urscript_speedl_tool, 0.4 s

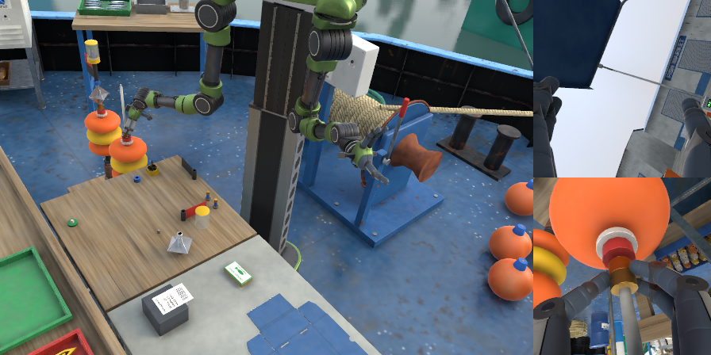R -549 1275 1856, -40 90 -16, 18 -10 -98, 19, tips 0 -19 144, 12 16 145, -12 17 146. L 410 747 1069, 25 -59 -77, 18 81 -56, 126, tips 0 75 145, 12 -74 147, -12 -74 147. Base. Camera 2178, 6 63 78, 100 -10 0

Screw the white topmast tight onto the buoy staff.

speedl(in_tool([-0.001, 0.005, 0.002, 0.52, -0.11, 1.14]), a=5) # right
rq_move(247) # right
set_thumb([0.000, -0.016, 0.008]) # right
set_index([0.000, 0.009, 0.005]) # right
set_middle([0.000, 0.009, 0.002]) # right
speedl(in_tool([0.001, -0.001, 0.000, 0.00, 0.00, 0.00]), a=5) # left
rq_move(0) # left
set_thumb([0.000, 0.000, 0.000]) # left
set_index([0.000, 0.000, 0.000]) # left
set_middle([0.000, 0.000, 0.000]) # left
set_base([0.000, 0.000, 0.000])
